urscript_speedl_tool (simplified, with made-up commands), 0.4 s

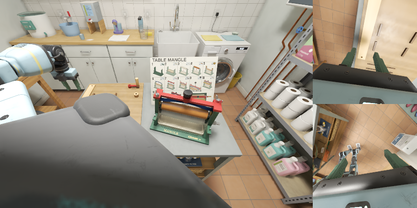R 414 248 -151, -1 100 0, 71 0 -70, 110. L -499 437 559, -3 100 0, 100 3 1, 52. Base. Head 45 46. Camera 576, 0 72 70, 100 0 0

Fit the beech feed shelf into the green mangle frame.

right: speedl(in_tool([0.000, 0.000, 0.000, 0.00, 0.00, 0.00]), a=5)
right: rq_move(0)
left: speedl(in_tool([-0.005, 0.006, 0.154, 0.02, 0.00, -0.02]), a=5)
left: rq_move(133)
set_base([0.000, 0.000, 0.000])
set_head([0.00, 0.00])
